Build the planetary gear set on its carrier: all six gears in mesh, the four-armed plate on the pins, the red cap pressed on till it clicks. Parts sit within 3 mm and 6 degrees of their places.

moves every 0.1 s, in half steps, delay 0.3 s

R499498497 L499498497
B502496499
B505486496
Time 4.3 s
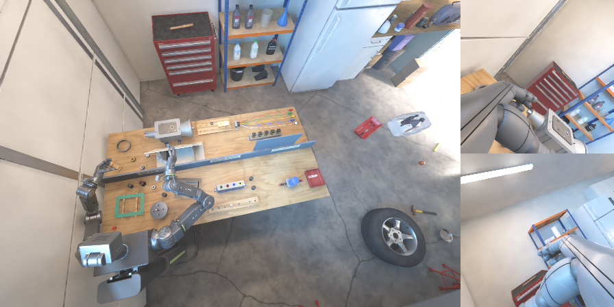C568 R410737349434507575567461563080t513490603i518589604m503590605r489590602l476588586e469801285 L316772340579513560561479424080t513510603i518411604m503410605r489410602l476412586e276824257

B510473493
B515461490
B519452488
B521446486
B521444485
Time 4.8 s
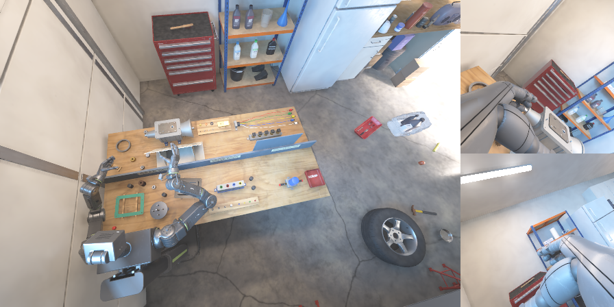C568 R417736352435508576568461562080t513490603i518589604m503590605r489590602l476588586e475801288 L323772345580513559560479423080t513510603i518411604m503410605r489410602l476412586e282824262

B520447486
L498498493 B518453488
B515461490
B510473493
B505486496
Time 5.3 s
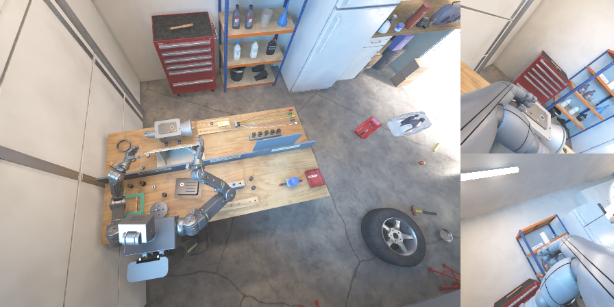C568 R454737367439507579571462559080t513490603i518589604m503590605r489590602l476588586e505801298 L359772364583514555556479420080t513510603i518411604m503410605r489410602l476412586e311824282

hold
hold
hold
hold
hold
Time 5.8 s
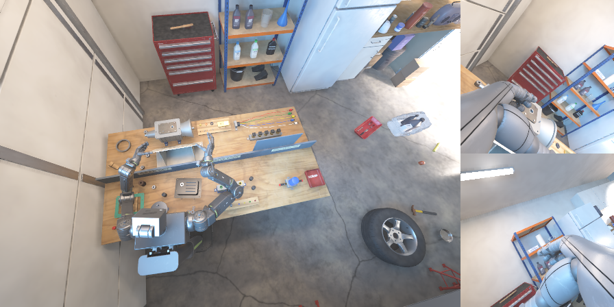C568 R465736370440507580572461557080t513490603i518589604m503590605r489590602l476588586e518801303 L370772370584513553555479419080t513510603i518411604m503410605r489410602l476412586e324824290

hold
R499498496
hold
hold
hold
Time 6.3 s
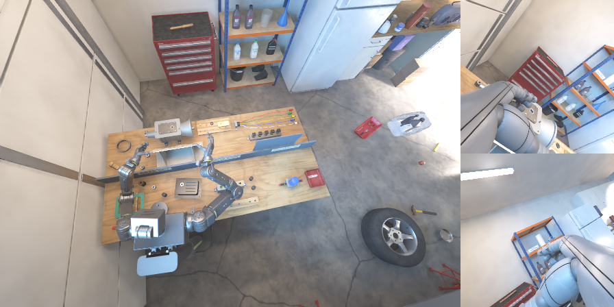C568 R465737371440508580572462557080t513490603i518589604m503590605r489590602l476588586e518801302 L371772370584514553555479419080t513510603i518411604m503410605r489410602l476412586e324824290

hold
hold
Li499500500m500507500r500502500
Li497500500m500525495r500521500l501508504
Li496500500m501545478r501546487l503534504
Li496500500m502544461r502551466l506553486
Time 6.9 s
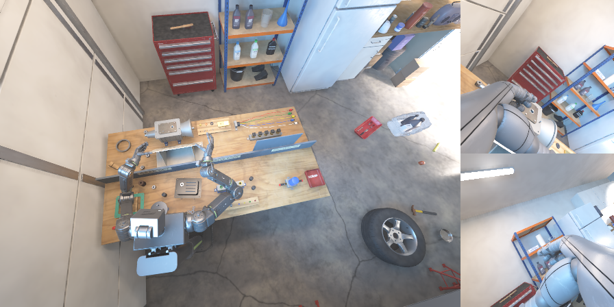C568 R465737370440508580572461557080t513490603i518589604m503590605r489590602l476588586e518801302 L370772370584513553555479419080t513510603i518411604m503411605r489410602l476412586e324824290

Lm501527463r502535455l505545465
Lm500509478l503523463
Lm501502492r501502487l500503477
Lr500500498l500499491
Lr500500498
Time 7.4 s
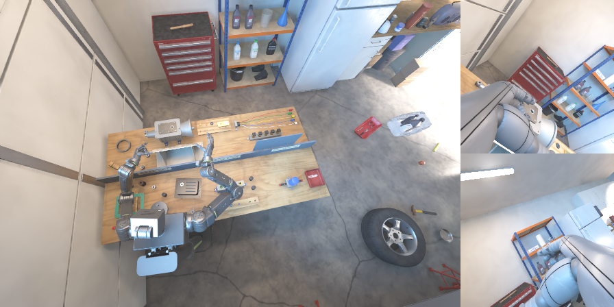C568 R465737370440507580572461557080t513490603i518589604m503590605r489590602l476588586e518801302 L370772370584513553555479419060t513510603i513412604m505462567r491466565l482467566e324824290

Ri499500500m500493500r500498500 Lr500499497l501500498
Ri497500500m500474495r500479500l501492504
Ri496500500m501455478r501453487l503466504 Ll500500499
Ri496500500m502456461r502449465l506447486
Rm501473463r502466454l505455465
Rm500491478r501489468l503477463
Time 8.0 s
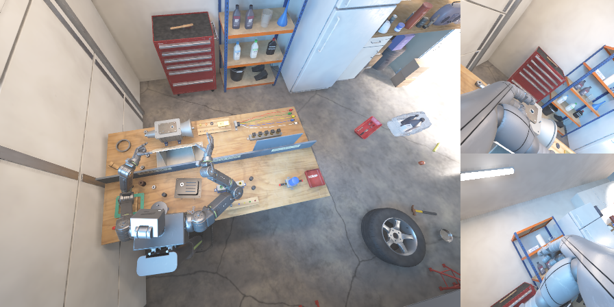C568 R465737370440507580572461557080t513490603i517589604m503581605r489585603l477587586e518801302 L370772370584513553555479419060t513511603i513412604m506464563r492466556l482467551e324824290

Rm501498492r501499485l500497477
Rr500500496l500501491
L499498497
R499490497r500500499l501500498e499492502 L499490497e500492500
R499476497e499478502 L499476497e500478500
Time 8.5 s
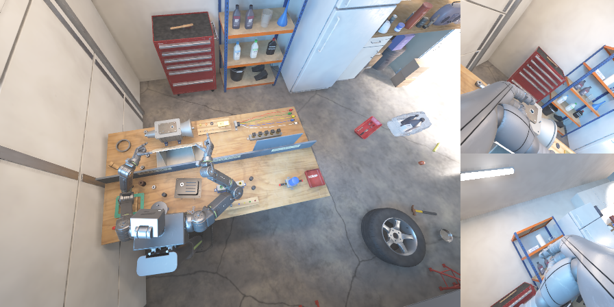C568 R465737370440507580572461557060t513489603i513588604m505537564r491534558l482532554e518801302 L370772370584513553555479419060t513511603i513412604m506464563r492466556l482467550e324824290

R499458497l500500499e497462501 L499458497e501460503
R499444496e497448503 L499444496e501448504
R499434496e496442507 L499434496e501440509
R499440496e496444505 L499440496e501444504
R499444497e497448503 L501444498e501446503
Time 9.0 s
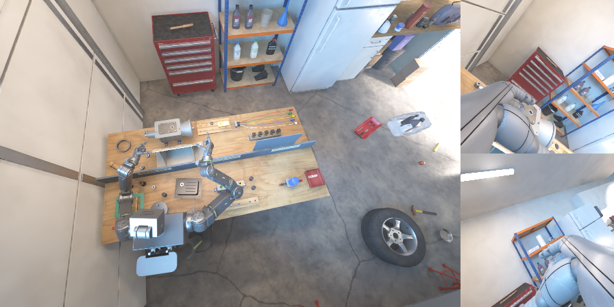C568 R465733370440507580572461557060t513489603i513588604m506536563r492534556l482533551e518798302 L370769370584513553555479419060t513511603i513412604m506464563r492466556l482467550e324821291

R499444497e497448501 L501446498e500446500
R499444497e498448499 L499446497e500446500
R499444497e500446500 L499444497e500446500
R499446496e500448500 L499446497e500446500
R499446496e500448500 L499446497e502446501
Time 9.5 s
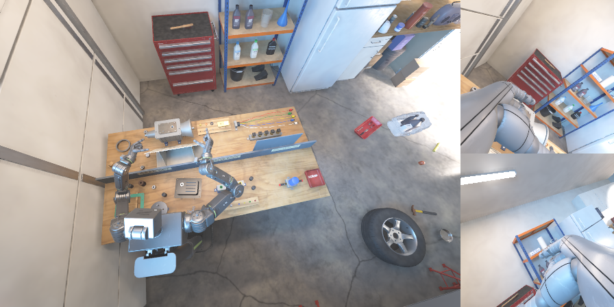C568 R465721370440508580572461557060t513489603i513588604m506536563r492534556l482533550e518786303 L370756370584513553555479419060t513511603i513412604m506464563r492466556l482467550e324809292

R499446497e498448499 L499448497e501448498
R499452497e501452496 L499454497e502452494
R499466497e502464494 L499466496e500462492
hold
hold
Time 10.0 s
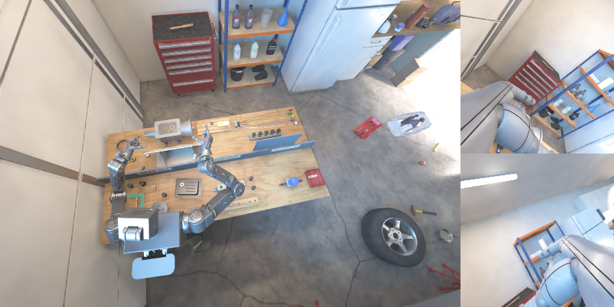C568 R465710370440507580572461557060t513489603i513588604m506536563r492534556l482533550e518775303 L370745370584513553555479419060t513511603i513412604m506464563r492466556l482467550e324798291

hold
hold
R507516483493498496500t500504501i500496501 L473506500496498505500t500496501i500505501e464482489
R515536471484494491500t500510501i500490501 L446520500490496512500t500490501i500510501e425464473
R521564458475492486500t500511501i500488501 L418538500484492518500t500488501i500512501e392444450
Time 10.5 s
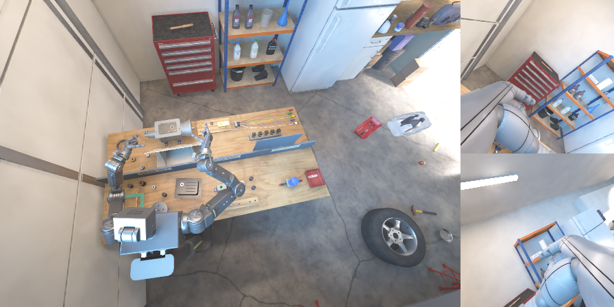C568 R465706370440508580572461557060t513489603i513588604m506536563r492534556l482533550e518770302 L370741370584513553555479419060t513511603i513412604m506464563r492466556l482467550e324793290

R522582455467488484500t500513500i500491499 L402556499480490523500t500493501i500506500e394444438
R522598456464488482500t500512500i500492499 L395572501480488525500t500480500i500515500m500500498r500500498l500500499e415456436
R523606461462486480500t500507500i500496500m500500499r500500499 L397582502477490526500t500497500i500500499m499500500r499500500l501500500
R521610467462488480500t501522498i501479498m500500498r500500498l500500498 L402588505477490526500t500489500i500510500m500500499r500500499l500500499
R520610470460486479500t500501500i500498500m499500500r500500499l501500500 L406592505477488526500t500506499i500494499m500500501r500500501l500500501
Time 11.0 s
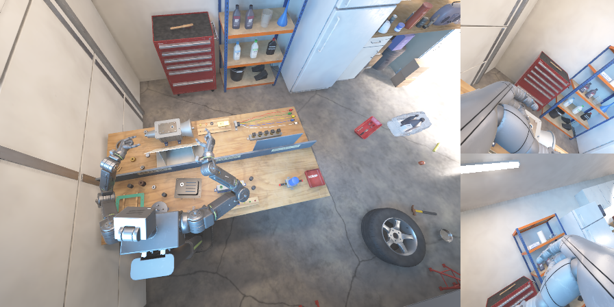C568 R468715365438520576568464565042t513501605i513575606m506536563r492534556l482533550e526770292 L359747371580524555559478423042t513500605i513425606m506464563r492466556l482467550e310787284

R517612472460488479500t500517497i501483497m500500499r500500499l500500499 L409594503477488526500
R516612474460486479500t499492500i499508500m500500501r500500501l500500501e510518449 L411598504477488528500
R514614475462488480500e511506451 L413600503477488528500
R513614479462488480500t500490501i499511501e510502459 L418602502477488528500
R509614484462488480500e509496469 L422604501477488526500
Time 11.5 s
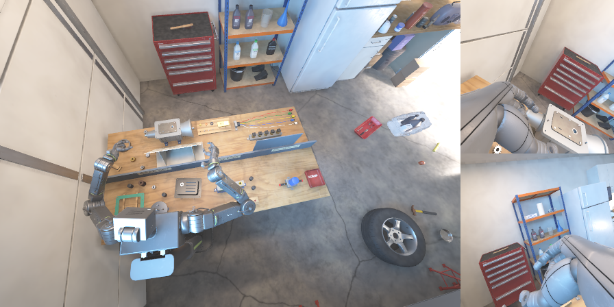C568 R472739358436548561557476579020t513516604i513562605m505536562r492534554l482533549e533771275 L339766372569547555569479431034t513493605i513428606m505464562r492466555l482467550e300783273

R508612488462488482500 L426608502477488526500
R504598493467488484500 L430610504477488526500
R504582495473490487500 L434614503477488528500
R501552496482494490500 L439616502477488528500
L443616503479488529500
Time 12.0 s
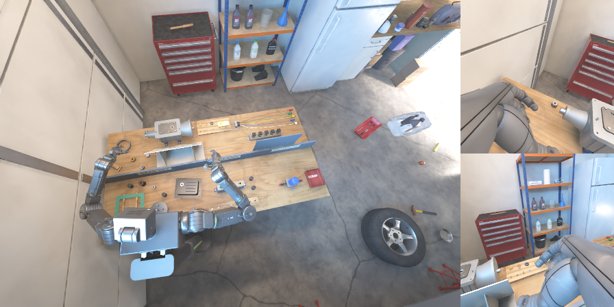C568 R475764354440570539547491588030t513510604i512569605m505536562r492534555l482533550e535773267 L321789373554568550578482440039t513496604i513426605m505464563r492466555l482467550e297783268

L449620503479488527500e520518517
L456624501479488527500
L464624501477488526500
L474622502477490526500
L485610502480490523500
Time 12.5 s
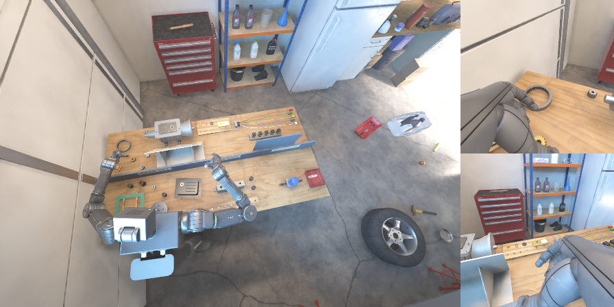C568 R475775353443578527543500590030t513510604i512569605m505536562r492534555l482533550e535772266 L308814374535584541585490449039t513496604i513426605m505464563r492466555l482467550e300786269

L492594500483492520500
L498562499490494514500
hold
hold
hold
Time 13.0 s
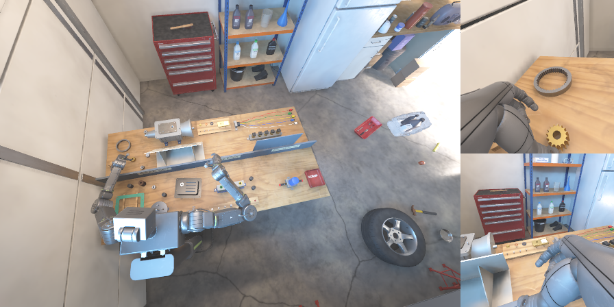C568 R475775353443578527543500590030t513510604i512569605m505536562r492534555l482533550e535771266 L301839374517594530590498456039t513496604i513426605m505464563r492466555l482467550e308792275

hold
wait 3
R499496496 L499496496
hold
hold
hold
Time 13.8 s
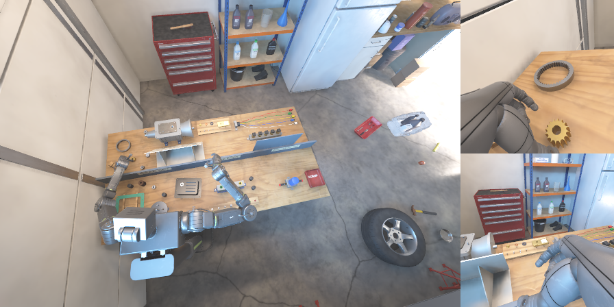C568 R475775353443578527543500590030t513510604i512569605m505536562r492534555l482533550e535771266 L301843374513595528591500458039t513496604i513426605m505464563r492466555l482467550e310793276

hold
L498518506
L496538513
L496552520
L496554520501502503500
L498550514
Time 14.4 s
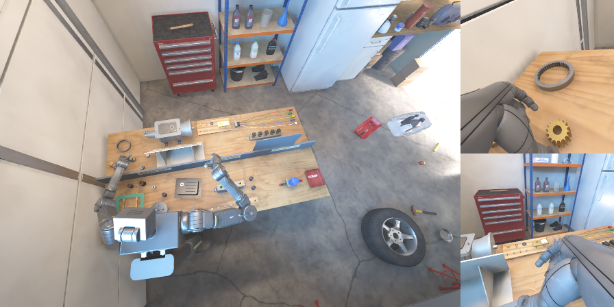C568 R475775353443578527543500590030t513510604i512569605m505536562r492534555l482533550e535771266 L301843374513595528591500458039t513496604i513426605m505464563r492466555l482467550e310793276

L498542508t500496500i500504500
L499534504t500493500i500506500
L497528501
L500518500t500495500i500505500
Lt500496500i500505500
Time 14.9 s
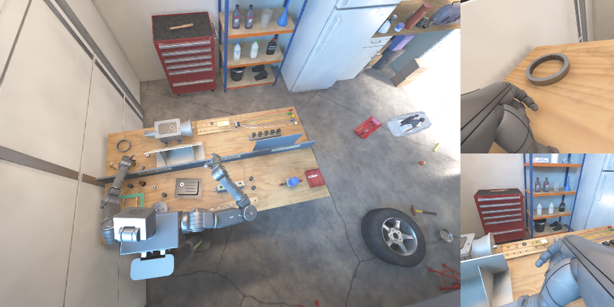C568 R475775353443578527543500590030t513510604i512569605m505536562r492534555l482533550e535771266 L300854378513595528590500457038t513496604i513426605m505464563r492466555l482467550e316795281

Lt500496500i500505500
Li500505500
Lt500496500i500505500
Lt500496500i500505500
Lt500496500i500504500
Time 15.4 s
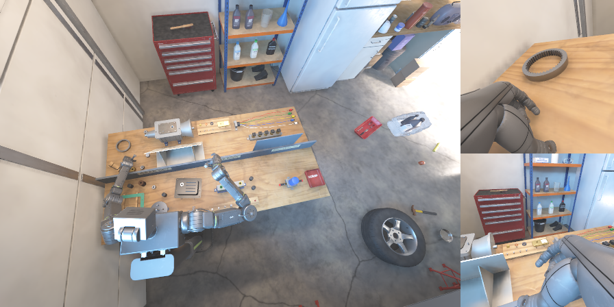C568 R475775353443578527543500590030t513510604i512569605m505536562r492534555l482533550e535771266 L300858379513595528590501457025t513488604i513435605m505464563r492466555l482467550e318796283

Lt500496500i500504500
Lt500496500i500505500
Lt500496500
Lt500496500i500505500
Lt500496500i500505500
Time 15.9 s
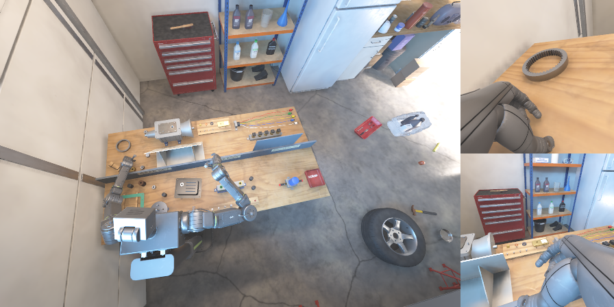C568 R475775353443578527543500590030t513510604i512569605m505536562r492534555l482533550e535771266 L300858379513595528590501457017t513482604i513441605m505464563r492466555l482467550e318796283

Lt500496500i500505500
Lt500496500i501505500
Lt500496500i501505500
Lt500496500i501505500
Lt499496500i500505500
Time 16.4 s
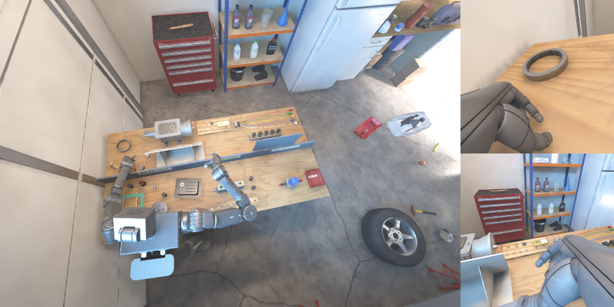C568 R475775353443578527543500590030t513510604i512569605m505536562r492534555l482533550e535771266 L300858379513595528590501457008t513477604i513448605m505464563r492466555l482467550e318796283

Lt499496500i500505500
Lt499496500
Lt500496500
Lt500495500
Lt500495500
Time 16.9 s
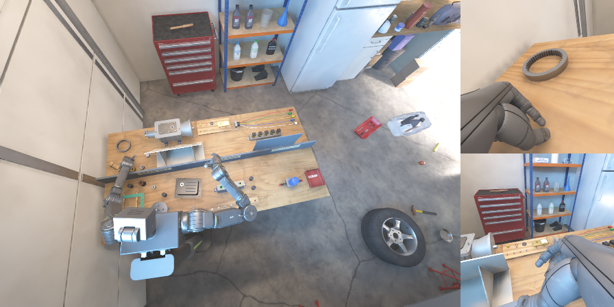C568 R475775353443578527543500590030t513510604i512569605m505536562r492534555l482533550e535771266 L300858379513595528590501457000t512471604i514455606m505464563r492466555l482467550e318796283

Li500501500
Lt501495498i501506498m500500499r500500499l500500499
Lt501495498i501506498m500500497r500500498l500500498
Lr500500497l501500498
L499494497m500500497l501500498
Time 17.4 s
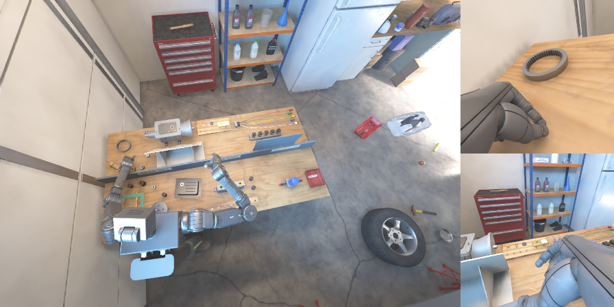C568 R475775353443578527543500590030t513510604i512569605m505536562r492534555l482533550e535771266 L300858379513595528590501457000t512466605i514457605m505464562r492466555l482467550e318796283

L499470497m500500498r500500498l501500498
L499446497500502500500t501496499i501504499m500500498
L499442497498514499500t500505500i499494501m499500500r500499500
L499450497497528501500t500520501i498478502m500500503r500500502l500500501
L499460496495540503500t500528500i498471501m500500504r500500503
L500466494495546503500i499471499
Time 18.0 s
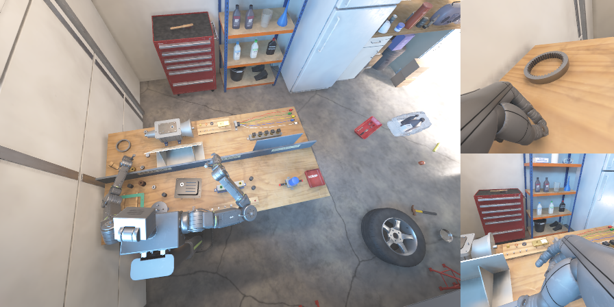C568 R475775353443578527543500590030t513510604i512569605m505536562r492534555l482533550e535771266 L300854379513595528590501457000t512467605i514458605m505463558r492466552l483467547e317795282

L500468492495548503500i500483497l500500502
L501470490495548503500r500500501
L502470488495548503500
L500470485495548503500
L501472482495548503500
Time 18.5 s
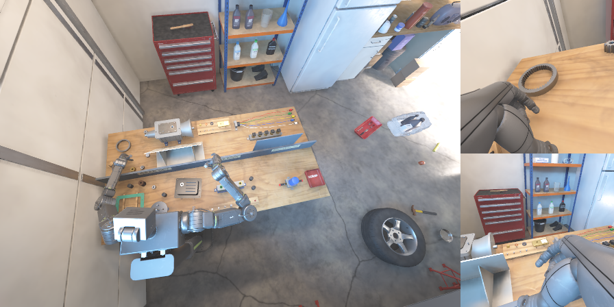C568 R475775353443578527543500590030t513510604i512569605m505536562r492534555l482533550e535771266 L300846378518596521576500435035t512494605i513428606m505463562r492466555l482467549e309791278

L502474480495548503500
L503478478494548505500
L503478476494550505500
L504482474495550503500
L504484474495548503500
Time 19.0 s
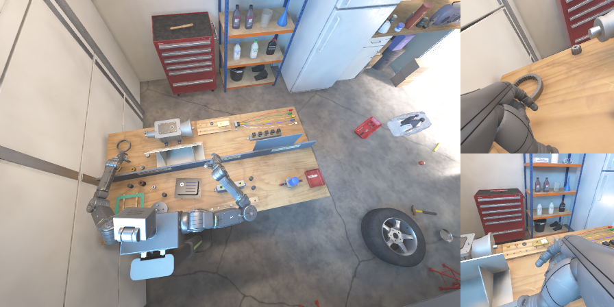C568 R475775353443578527543500590030t513510604i512569605m505536562r492534555l482533550e535771266 L301840375521597510549499413038t512496605i513425605m505463562r492466555l482467550e303786275

L504488472495548503500
L505490470495548503500
L505492470493550502500
L505494470494550505500
L505498470494548505500
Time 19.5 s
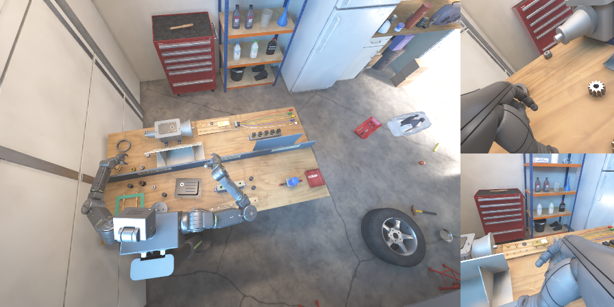C568 R475775353443578527543500590030t513510604i512569605m505536562r492534555l482533550e535771266 L301837370519598500517496401038t512496605i513425605m505463562r492466555l482467550e299782273

L505500470494548505500
L505504470493548502500
L505508470493548502500
L507512471495550503500
L506516475494550505500
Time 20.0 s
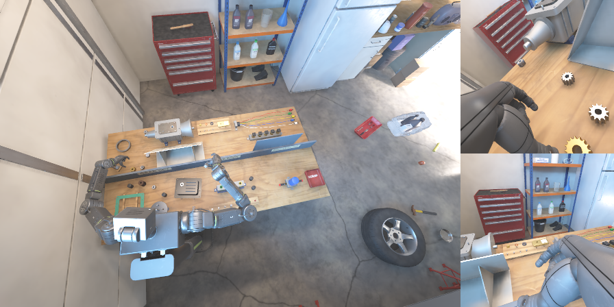C568 R475775353443578527543500590030t513510604i512569605m505536562r492534555l482533550e535771266 L302836363514598489482492402038t512496605i513425605m505463562r492466555l482467550e299781272

L506518479494548505500
L505522483495546503500
L504522487495540503500
L502518492495534503500
hold
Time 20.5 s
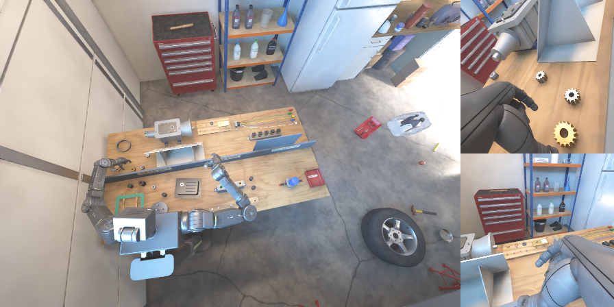C568 R475775353443578527543500590030t513510604i512569605m505536562r492534555l482533550e535771266 L303839358507598481450487415038t512496605i513425605m505463562r492466555l482467550e301781276

R501500496 L501504496
L501502496500504500500
hold
hold
L501502498
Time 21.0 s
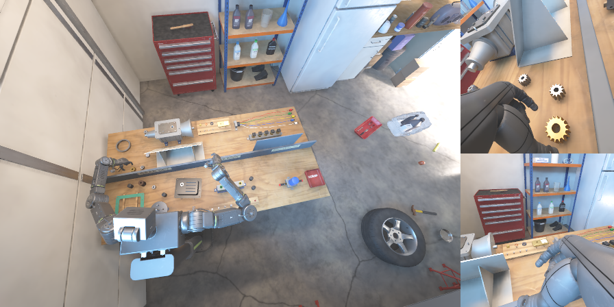C568 R475775353443578527543500590030t513510604i512569605m505536562r492534555l482533550e535771266 L303843357501597478433484428038t512496605i513425605m505463562r492466555l482467550e304781281

L504518499500502500500
L507536498500506500500
L511552499500508500500
L511556499501508503500
L509552499501506503500
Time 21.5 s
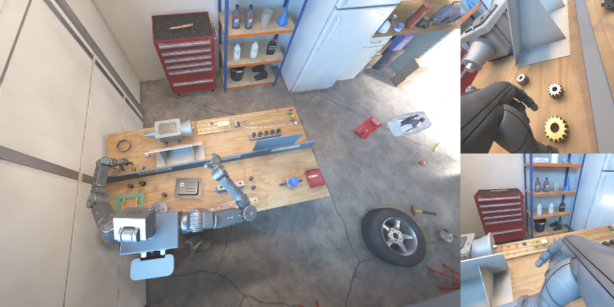C568 R475775353443578527543500590030t513510604i512569605m505536562r492534555l482533550e535772266 L304844356501597478432484429038t512496605i513425605m505463562r492466555l482467550e305782282

L505542497t500498500i500504500
L503534497t500496500i500506500
L503528497t500496500i500506500
Lt500496500i500506500
L501508498i500505500
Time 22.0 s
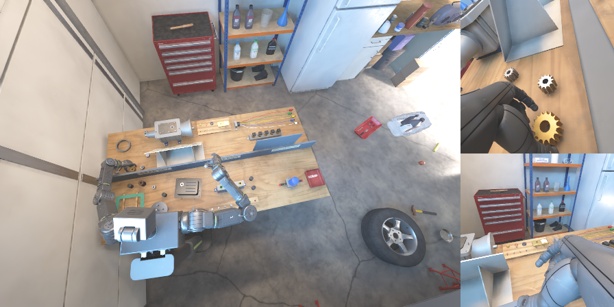C568 R475775353443578527543500590030t513510604i512569605m505536562r492534555l482533550e535772266 L305855357499598478429484432036t512495605i513427605m505463562r492466555l482467550e311785287

Lt500497500i500505500
Lt500496500i500505500
Lt501496500i500499500
Lt500499500i500501500
Lt501493499i501507499m500500499r500500499l500500499
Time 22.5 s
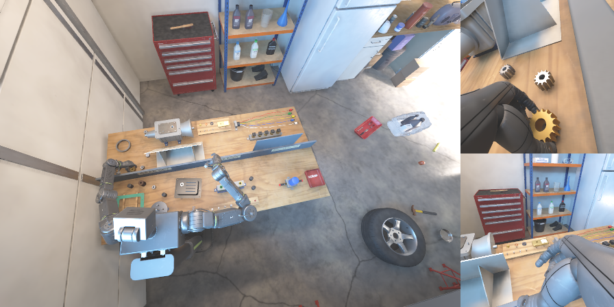C568 R475775353443578527543500590030t513510604i512569605m505536562r492534555l482533550e535772266 L305858357499598478429484432028t512490605i513435605m505463562r492466555l482467550e314785289

Lt501487498i502514498m500500497r500500497l500500498
Lt501484497i502517496
Lt501487498i501513498m500500497l501500498
Lt500491499i500509499m500500497r500500498l501499498
Lt500493499i500507499r500500498
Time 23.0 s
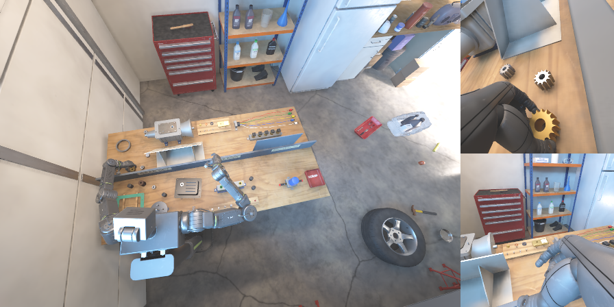C568 R475775353443578527543500590030t513510604i512569605m505536562r492534555l482533550e535772266 L305858357499598478429484432024t513487604i513437605m505463560r492466554l482467549e314785289

Lm500500497r500500498l500500498
Lr500500498l500500498
L503498497t501492499m500500498r500500498
hold
hold
hold
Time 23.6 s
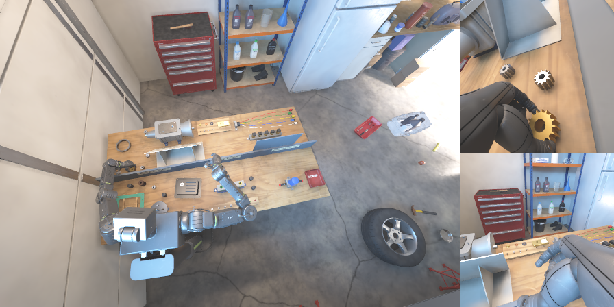C568 R475775353443578527543500590030t513510604i512569605m505536562r492534555l482533550e535772266 L305858357499598478429484432024t512488604i512438605m505463556r492466550l482467545e314785289

Lm500499499r499499499l500499499
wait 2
L501470498
L501440496e459484471
L502406494500494500500
L505384491501486498500
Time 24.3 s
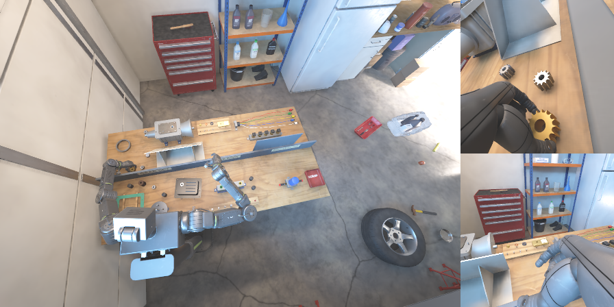C568 R475775353443578527543500590030t513510604i512569605m505536562r492534555l482533550e535772266 L305858356499598478429484432025t513488604i512438605m505462554r491465548l482465544e313785289

L510370488501478498500t500490499i501509499r500499499
L517362486501476498500t500488498i501511498
L527360481500474500500t501487498i502512497m500500499
L537362476498474499500t501486498i502515497r500499499l500500499e448438452
L548368467499472497500t501484497i502516496e451436449
